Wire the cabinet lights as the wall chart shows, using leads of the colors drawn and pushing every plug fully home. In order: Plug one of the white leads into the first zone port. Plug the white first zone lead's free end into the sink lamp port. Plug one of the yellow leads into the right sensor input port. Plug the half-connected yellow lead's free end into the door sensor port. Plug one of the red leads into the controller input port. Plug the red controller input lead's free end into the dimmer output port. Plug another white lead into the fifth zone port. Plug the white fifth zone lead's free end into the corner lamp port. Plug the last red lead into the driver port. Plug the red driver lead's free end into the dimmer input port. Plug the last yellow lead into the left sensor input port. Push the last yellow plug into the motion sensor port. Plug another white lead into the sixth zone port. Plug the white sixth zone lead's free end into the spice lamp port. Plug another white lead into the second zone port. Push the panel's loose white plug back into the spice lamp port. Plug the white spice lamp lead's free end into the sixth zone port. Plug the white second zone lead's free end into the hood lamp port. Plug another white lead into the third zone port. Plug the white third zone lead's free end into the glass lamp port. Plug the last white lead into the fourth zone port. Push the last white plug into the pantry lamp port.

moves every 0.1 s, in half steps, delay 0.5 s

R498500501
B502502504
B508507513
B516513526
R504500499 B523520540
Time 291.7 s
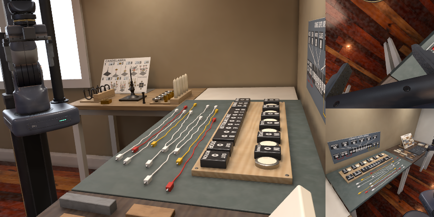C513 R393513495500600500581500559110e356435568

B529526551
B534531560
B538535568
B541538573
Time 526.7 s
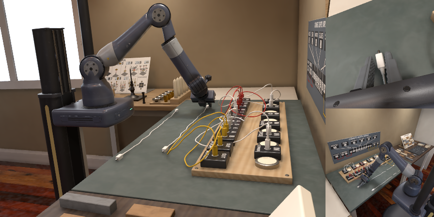C513 R549585635529559575593500464021e496474592

hold
R497498500
R497492500
R497476500
R499456496496498498500
R499434486485492497500
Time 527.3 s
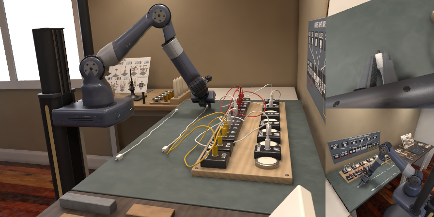C513 R549585635529559575593500464012e496475592

R497424467473486496500
R496430434464480493500
R495444404457478494500
R492456394454476493500
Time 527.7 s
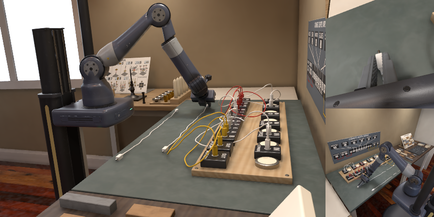C513 R549582635529560575593500464012e493471592

R491462392454476493500
R488468395452476495500
R489470396451476493500
R490470401451476493500
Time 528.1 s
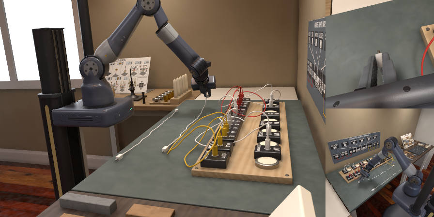C513 R548566622523576561597488479012e481457590

R492470404453476492500
R498470402451474493500
R502472401451476493500
R508472401453476492500
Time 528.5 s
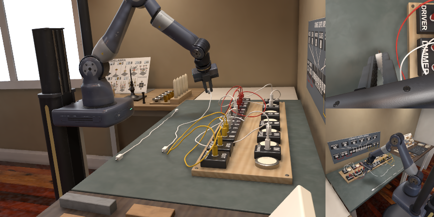C513 R547560602519590539598480499012e472450588

R515472401454476493500
R527474399451476493500
R535490400451476493500
R542524408453476492500
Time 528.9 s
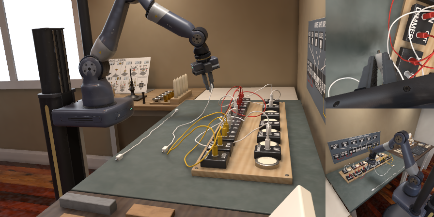C513 R546553581520598508594478525012e467446587

R540558425457478494500
R531578452462482494500
R520582471472486494500
R512568486488492497500
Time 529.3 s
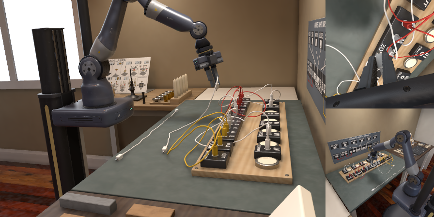C513 R552548557528593475586487550012e467447585

R507552489
R504532492
R501518494
hold
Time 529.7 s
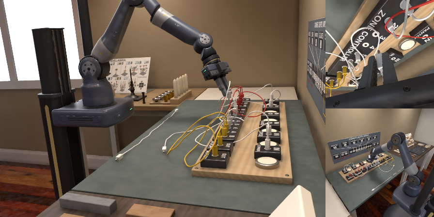C513 R559560545536583457579498562012e478456583

hold
hold
R493500498
R489502493
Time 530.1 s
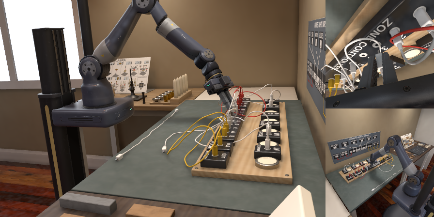C513 R561570543537581455577500563012e483461581

R491506495
R496508498
R501506502
R505502506
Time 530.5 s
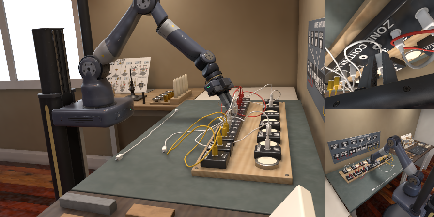C513 R560570543537581455577500563012e483461581

R509498511
R511498514
R508498514
R503498507499500498500
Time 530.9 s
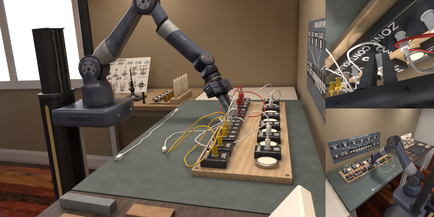C513 R560572542537581455577500563012e484461581

R496494495
R488494489
R488492489
R491494492
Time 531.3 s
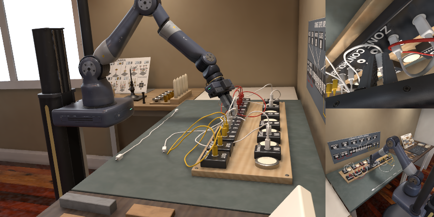C513 R562572545537581455577500563012e485462582

hold
hold
hold
hold
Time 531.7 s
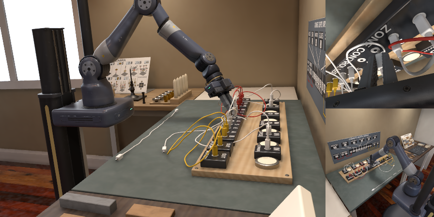C513 R561571543538581454577500563012e484461582

R497500500
R497504500
R497508500
R499510498
R499510498
R498512501
R498514501
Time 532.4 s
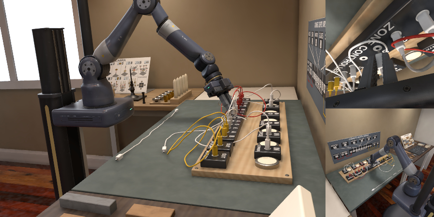C513 R561571543537581454577500563012e484461581

R498516501
R498520501
R498522501
R498516501
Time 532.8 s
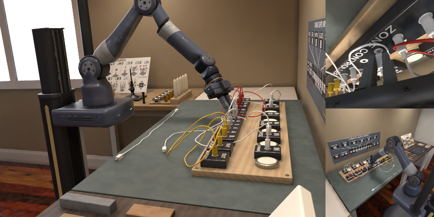C513 R561573543538580454577500563012e485462581

R498506501
R498502501
R498500501
hold
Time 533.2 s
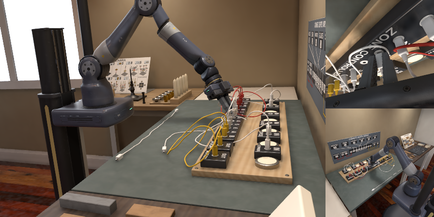C513 R561574543538580453578500563012e486463581

hold
R498500501501498502510
R498500501501498502509
hold
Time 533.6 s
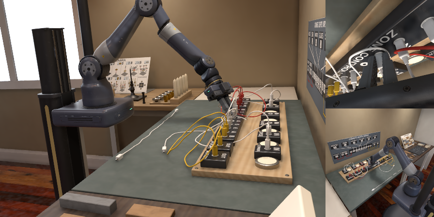C513 R561575543538580454578500563012e486463581

hold
R496494501
R494478505
R490458510500498500500
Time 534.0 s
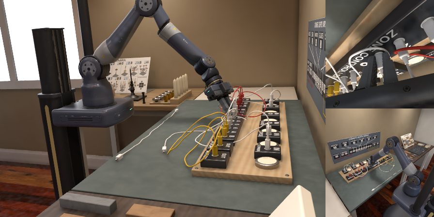C513 R561575543537581454577500564021e486463581

R487438516505488503500
R483428517509474508500
R482428512513466513500
R482430512512460516500
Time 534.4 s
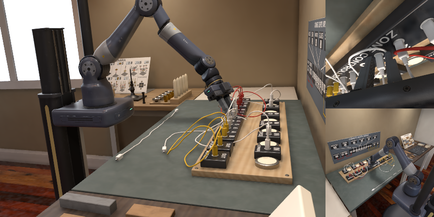C513 R560573544537581455577500564021e485462581

R474436506515454519500
R461444496515450522500
R449462482513448523500
R445486470510448525500
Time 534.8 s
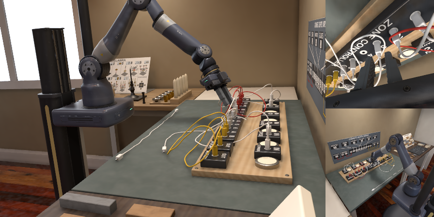C513 R558561547539584463568500573021e474452582

R444506463507450528500
R444516463505450529500
R447518463502450529500
R450518463500450528500
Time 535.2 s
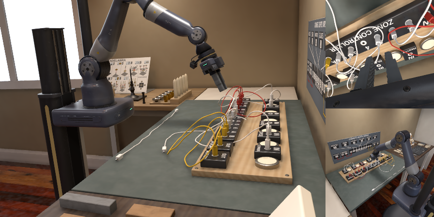C513 R551548547535592485540500592021e464446578

R450518466495452529500
R450518466494452531500
R451518465489452532500
R453518466487454531500
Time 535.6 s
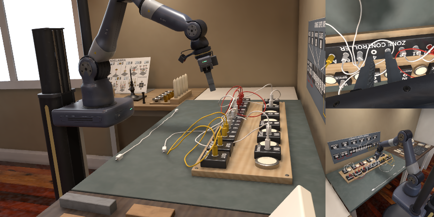C513 R538550538516599500498500600021e465449571

R451516468484454528500
R451516468481454528500
R451516468478454527500
R454518468477454526500
